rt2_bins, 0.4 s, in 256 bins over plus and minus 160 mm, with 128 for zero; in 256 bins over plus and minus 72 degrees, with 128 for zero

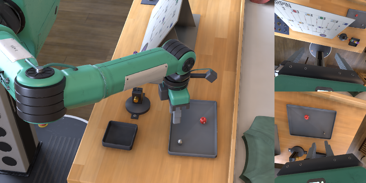R 584 -286 960, 0 0 -100, 33 -94 0, 30. L 420 80 1219, 0 0 -100, 0 -100 0, 110. Camera 652 -1160 1901, -14 70 -70, 99 16 -3

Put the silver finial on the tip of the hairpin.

0 140 116 85 128 128 128 185 128 128 128 128 128 128 0
